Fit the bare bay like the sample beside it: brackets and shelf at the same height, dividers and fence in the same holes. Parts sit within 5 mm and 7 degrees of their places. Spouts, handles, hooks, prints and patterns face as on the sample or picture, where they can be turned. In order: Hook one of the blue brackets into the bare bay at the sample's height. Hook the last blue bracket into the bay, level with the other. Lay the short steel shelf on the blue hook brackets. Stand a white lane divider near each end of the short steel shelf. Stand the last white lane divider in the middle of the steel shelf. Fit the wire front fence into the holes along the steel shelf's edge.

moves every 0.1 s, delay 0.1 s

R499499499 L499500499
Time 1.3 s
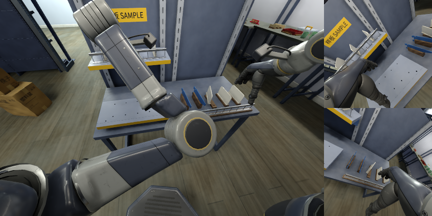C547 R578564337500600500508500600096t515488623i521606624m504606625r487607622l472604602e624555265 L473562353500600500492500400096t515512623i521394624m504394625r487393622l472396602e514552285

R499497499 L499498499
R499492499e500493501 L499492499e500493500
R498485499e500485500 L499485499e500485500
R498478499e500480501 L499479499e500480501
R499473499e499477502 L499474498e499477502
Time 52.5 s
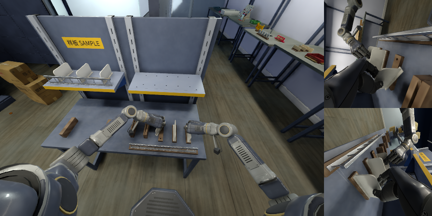C547 R544650347495582557400493502002t515536625i524553626m506553625r490541566l479539560e601614250 L497651357532581549411508544000t515463624i524448626m506447625r490460564l479461558e413611286

Rt501511497i499494498m500500498r500500498l500501498 Lt501490497i498506498m499505498r500500497l501500497
R500500499t501513496i498493498m500498498r500500497l501500497 Lr500500497
Ri498492497m500496498l501501497 Ll500500498
Rr500500497l501501497 Lr500500497l500500498
Rt501510497r500500497
Rl500500498 Lm500504498r500499497l500499498
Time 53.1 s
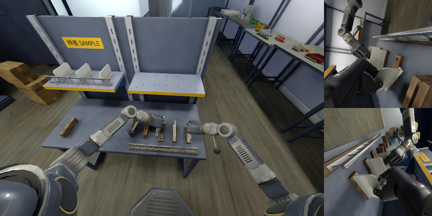C547 R544651347495582557400493502000t515539624i525553626m506554625r490541562l479540556e601614250 L497651357532581549411508544000t515463624i523449626m506447625r490460560l479460554e413611286

Rr500500497l500500498
R500500500
Rr500501497l500501498 Lr499499499l500499499
hold
hold
R500487499r500501498l500501498 L500485500r500499499l500499499
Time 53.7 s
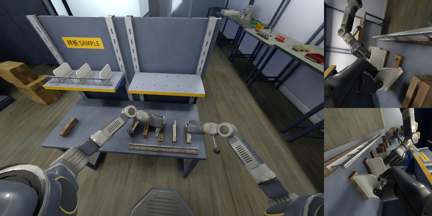C547 R544651348495582557400493502000t515538624i525553626m506553624r490541558l479541552e601614250 L497651357532581549411508544000t515463624i523449626m506447625r490459557l478459552e413611286

R500473499 L499471499
R499463499e513486510 L495462498500498500500
R498458499 L491457498500496500500
R497453500 L486454498500495500500e484484503
R496450500 L482452497500493500500e482483502
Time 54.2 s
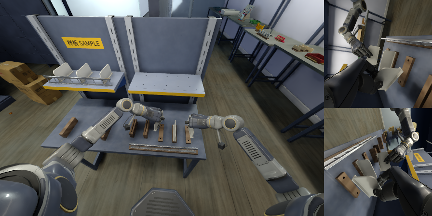C547 R543634348495582557400493502000t515538625i524552626m506554625r490542556l478542551e606609253 L494633357530581550409508541000t515463624i523449626m506447625r490458556l478458551e409607288

R496449500 L480451497500492500500e483482501
R495449500 L481452497500493500500e484481502
R496450500500501499500 L481452497500493500500e485480503
R496450500 L481452496500492500500e486479504
R496449500 L481451496500492500500e486476504
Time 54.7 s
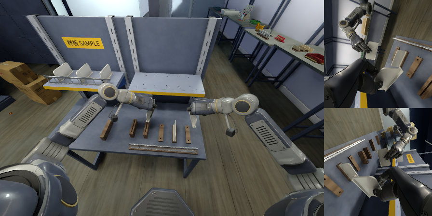C547 R541603348497582557400494503000t515538625i524552626m506554625r490542556l478542551e614593268 L483604355521582554404508526000t515463624i523449626m506447625r490458556l478458551e398594289

R496449501 L481451497500493500500e487474505
R496450503 L480452498500493500500e488473505
R496452508 L481453501500493500500e490472506
R498457519 L484456512500493500500e495470511
R500465530 L487461524500494500500e502471517
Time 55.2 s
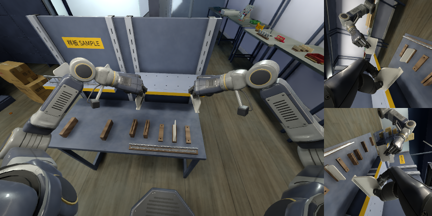C547 R539577353497582557400494503000t515538625i524552626m506554625r490542556l478542551e615575281 L472578357514582556401508512000t515463624i523449626m506447625r490458556l478458551e392579292

R502478541t502511496r499501500 L493474537500496500500e509476521
R503490547501500499500 L498487546e516482524
R504497549 L502496550501499500500e521487525
R504500549 L503499551e525489526
R505500548 L504500550e528488526
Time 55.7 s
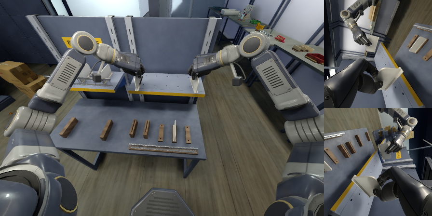C547 R540571375497582557400494503000t515538624i524552626m506554625r490543556l478542551e607567292 L471571379512582556401508508000t515463624i523449626m506447625r490458556l478458551e398570302

R505501547 L504502549e530486525
R504507541 L503507544
R503514533 L503514535
R502518520 L502518521
R501518508 L501518509
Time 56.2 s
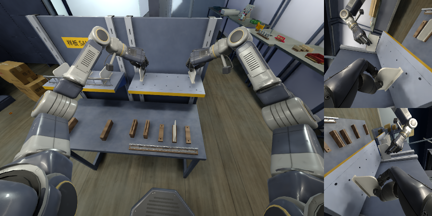C547 R542575398497582557400494503000t515538624i524552626m506554625r490543556l478542551e593562303 L473575402512582557401509508000t515463624i523449626m506447625r490458556l478458551e413565314

R501511501 L500511502
R500503499501500500500
R500499498
hold
hold
hold
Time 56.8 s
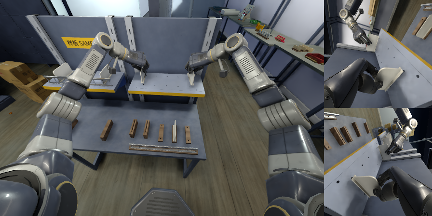C547 R542579399497582558400494503000t515538624i524552626m506554625r490543556l478542551e592565304 L472579404512581557401508508000t515463624i523449626m506447625r490458556l478458551e415567314

R500501499501503502500 L501502498
R500502499501506503500 L502505499499500499500
R500501499501506503500 L502507499
R499500498501505502500 L501508499
L500509498
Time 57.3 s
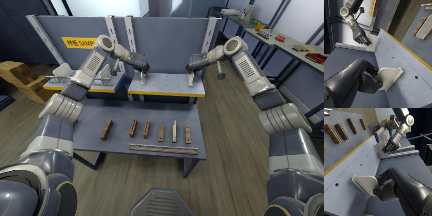C547 R542580400499581559401490511000t515538624i524552626m506554625r490543556l478542551e594568303 L473582405512582556401509508000t515463624i523449626m506447625r490458556l478458551e415569314

L499510498
R499500499500500501500 L499509499
R499500500
Rt503511497
hold
